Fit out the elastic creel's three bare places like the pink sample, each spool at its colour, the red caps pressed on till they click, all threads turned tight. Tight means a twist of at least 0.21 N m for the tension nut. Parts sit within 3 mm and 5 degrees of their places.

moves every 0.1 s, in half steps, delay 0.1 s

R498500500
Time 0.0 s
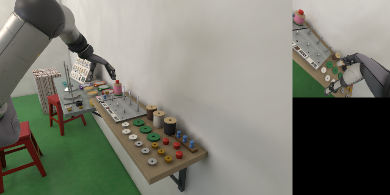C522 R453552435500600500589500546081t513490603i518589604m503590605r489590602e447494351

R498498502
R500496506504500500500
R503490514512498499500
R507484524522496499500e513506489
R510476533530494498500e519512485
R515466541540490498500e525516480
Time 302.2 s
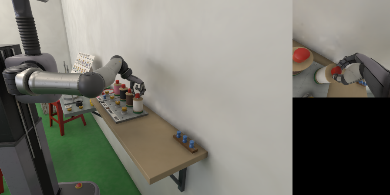C522 R489585474501600497599500513019t513524605i520555605m506555605r491536547e453546396

R498522500
R498532500
R500538502
R500538502
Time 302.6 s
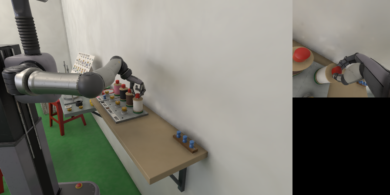C522 R489585474502600498599498513018t513525604i519555605m506555605r491536547e453547396

hold
hold
hold
R500518500
R500502500
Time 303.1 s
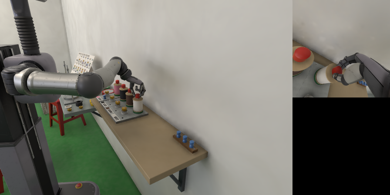C522 R489586474503600498599498513018t513525604i519555605m506555604r491536547e453547396

R500496500
R500494500e502498502
R498494500e502502502
Rt503532486r500500499
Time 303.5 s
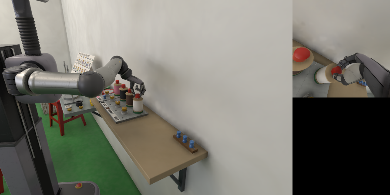C522 R489585474501600497599500513018t514524604i519555605m506555605r491536547e453546396

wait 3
Rt501517495i499492498m499491497
R498494502t500500499i500499500m500499500
Rt500498500i500501500m500501500
R498490500t500498500i500503500m501503500
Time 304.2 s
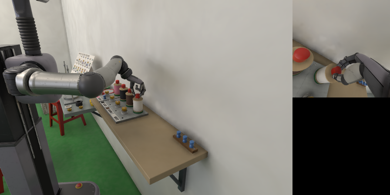C522 R489585474501600497599500513021t513523605i520556605m505556606r491536546e453546396

R500476500t500497500i500504500m500504500
R503462492500502500500t500494500i500506500m500506500r500499502
R526460464i500504500m500504500r501498505
R550468433500504500500t499497500i500501500r501498506e487490451
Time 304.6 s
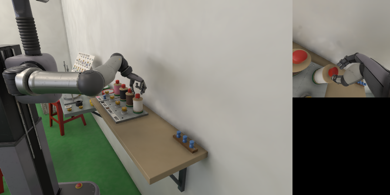C522 R490580472501600497599500512032t513517605i520562605m506562606r491535548e453544395

R572490401502506500500r501498506e480508429
R585514383502506500500r500499504e475520425
R590532374502508500500r500500503e474524429
R592538372500508500500m499500500e472522436
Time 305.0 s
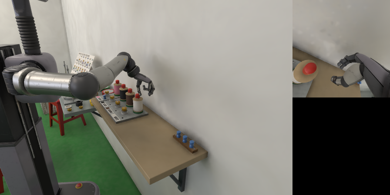C522 R503580455500600498600500509033t513516605i520561605m506562606r492534554e450545384

R592538372500508500500e475520447
R594538372502510500500
R594538372502510500500
R592540372
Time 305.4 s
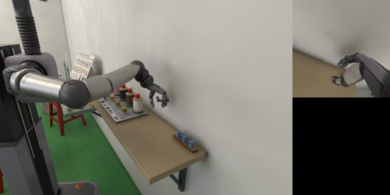C522 R519587435500600499600500504033t512517605i520561605m505562606r492534555e446548377

R591542376500508500500e491520491
R583546385500506498500
R565550412500506498500
R542552441500504498500
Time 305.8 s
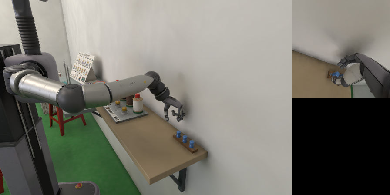C522 R533594416499600500600501500033t512517605i520561605m505562606r492534555e446551376

R520540471
R507526488
hold
hold
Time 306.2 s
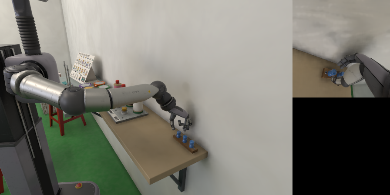C522 R536600412500600500600500499033t512517605i520561605m505562606r492534555e446553377

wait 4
R498496504
hold
hold
R496512504t500506500i500495500m500494500
R496524504
